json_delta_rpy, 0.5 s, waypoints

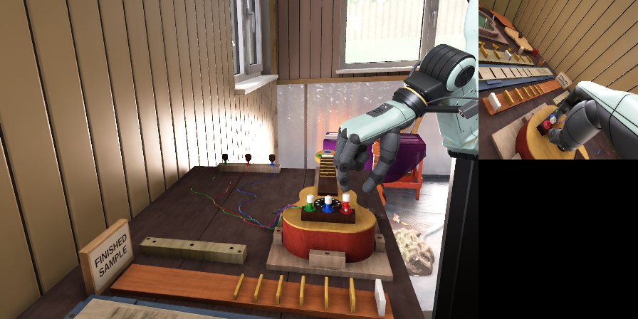R 507 18 155, 13 -13 -98, 91 -37 17, 13, tips 19 34 148, 21 80 150, 8 52 89, -13 49 79. Base. Camera 1000 447 397, -47 -84 -28, -87 50 -5

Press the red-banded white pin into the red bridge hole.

{"arm": {"position": {"x": 0.3, "y": -0.6, "z": -6.8}, "rotation": {"roll": 0.0, "pitch": 0.1, "yaw": 0.0}, "grip": 0.12, "thumb": {"thumb_x": 0.0, "thumb_y": -0.5, "thumb_z": 0.0}, "index": {"index_x": -0.7, "index_y": 0.0, "index_z": -0.2}, "middle": {"middle_x": -0.1, "middle_y": 0.1, "middle_z": 0.3}, "ring": {"ring_x": 0.0, "ring_y": 0.0, "ring_z": 0.1}}}
